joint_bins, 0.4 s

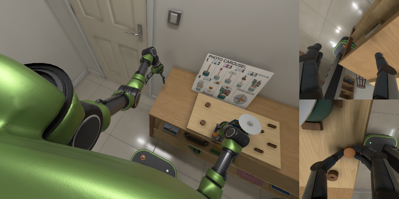R joints 12 -10 109 16 -62 156, 462 -273 42, 0 0 -100, -98 -17 0, 23, tips 0 -21 145, 12 19 147, -12 19 147. L joints 9 35 58 34 -91 121, 638 251 98, -30 -2 -95, 53 -84 -15, 126, tips 0 75 145, 12 -74 147, -12 -74 147. Torso joints 662. Base. Camera 93 29 870, 44 22 -87, 44 -90 0

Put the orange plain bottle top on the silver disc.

125 122 150 124 113 136 14 128 130 127 128 125 127 128 126 128 128 128 128 128 128 128 255 128 128 128 128 128 128 128 128 128 128 128 128 128
